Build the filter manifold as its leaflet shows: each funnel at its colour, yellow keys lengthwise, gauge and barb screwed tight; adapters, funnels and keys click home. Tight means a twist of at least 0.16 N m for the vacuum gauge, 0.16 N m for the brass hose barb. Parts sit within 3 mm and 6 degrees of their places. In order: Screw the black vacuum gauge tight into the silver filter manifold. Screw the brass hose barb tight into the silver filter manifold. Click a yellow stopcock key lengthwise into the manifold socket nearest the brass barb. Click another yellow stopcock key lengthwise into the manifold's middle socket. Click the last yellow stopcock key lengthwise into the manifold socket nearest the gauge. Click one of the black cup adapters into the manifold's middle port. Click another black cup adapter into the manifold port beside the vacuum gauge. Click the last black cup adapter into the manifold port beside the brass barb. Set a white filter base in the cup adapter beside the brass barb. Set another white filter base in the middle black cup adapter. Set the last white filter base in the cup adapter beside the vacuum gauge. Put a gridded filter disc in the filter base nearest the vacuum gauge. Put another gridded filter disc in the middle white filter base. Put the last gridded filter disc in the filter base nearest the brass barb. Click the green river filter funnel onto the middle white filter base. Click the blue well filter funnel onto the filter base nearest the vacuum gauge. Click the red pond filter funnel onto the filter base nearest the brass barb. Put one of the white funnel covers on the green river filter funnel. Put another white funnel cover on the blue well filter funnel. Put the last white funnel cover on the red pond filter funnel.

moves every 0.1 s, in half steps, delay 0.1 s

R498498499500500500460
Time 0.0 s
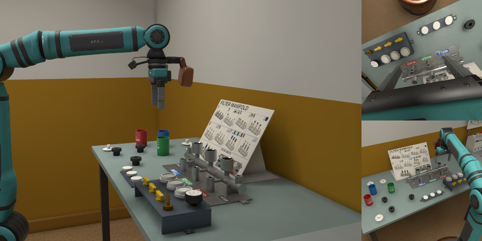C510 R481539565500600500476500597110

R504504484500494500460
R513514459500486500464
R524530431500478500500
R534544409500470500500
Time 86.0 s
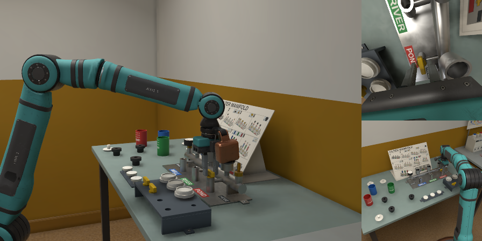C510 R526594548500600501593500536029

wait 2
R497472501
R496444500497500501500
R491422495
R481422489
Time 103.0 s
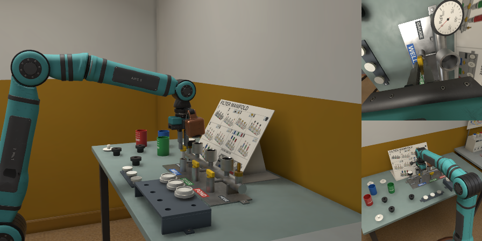C510 R504586606500600500593500536010

hold
R498500499
R498502499
R497506501
R497510501
R498512499
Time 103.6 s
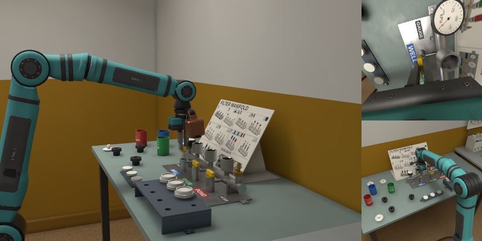C510 R504587606500600500593500536010

R498512499
R498512499
R498512499
R498512499
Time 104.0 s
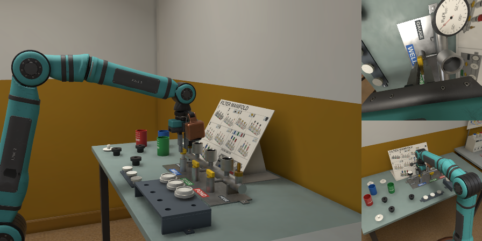C510 R504590606500600500593500536010

R498512499
R498512499
R498512499
R498510499
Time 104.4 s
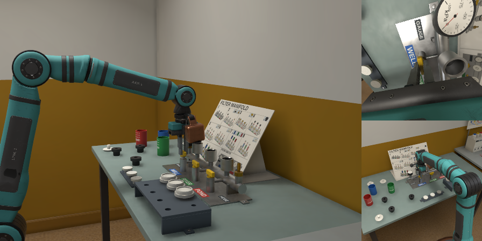C510 R504592606500600500593500536010

R498510499
R498512499
R498512499
R498514499
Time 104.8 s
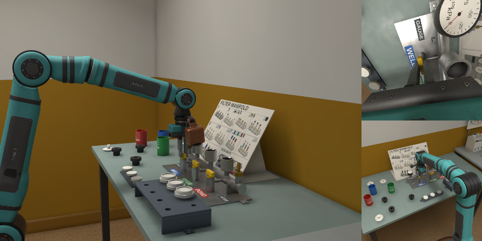C510 R504594606500600500593500536010

R498518499
R498520499
R500498500
R498498499
hold
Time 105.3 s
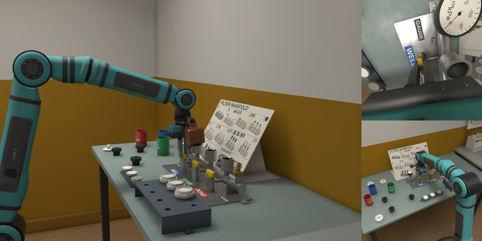C510 R504594606500600500593500536010

hold
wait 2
R498498499500500500519
hold
hold
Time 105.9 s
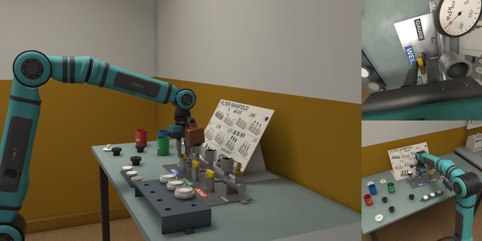C510 R504595606500600500593500536029

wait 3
R498470499
R497442501
R491420504
R479422509
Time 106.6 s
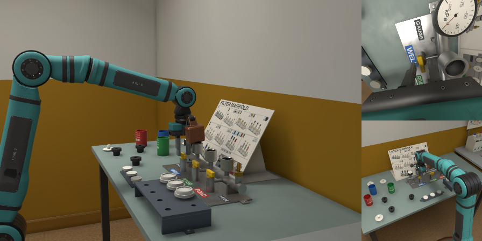C510 R503587606500600500593500536029

R454450521
R429478534
R406506547
R393518553
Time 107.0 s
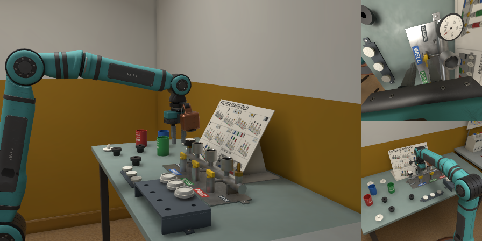C510 R495581610500600500593500536029

R387526557
R383528559
R383528559
R384528557
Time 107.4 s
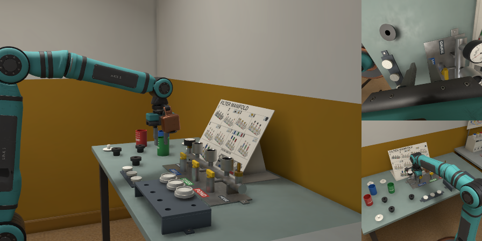C510 R476586621501600500593500536029

R391528554
R401532548
R425538537
R451540523
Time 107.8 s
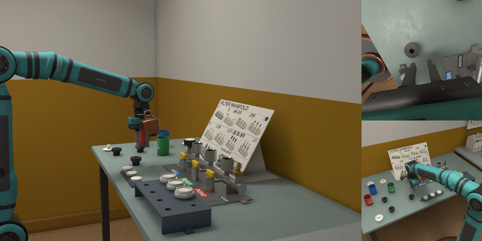C510 R457592630501600500593500536029

R476528510
R491512504
hold
R498498499
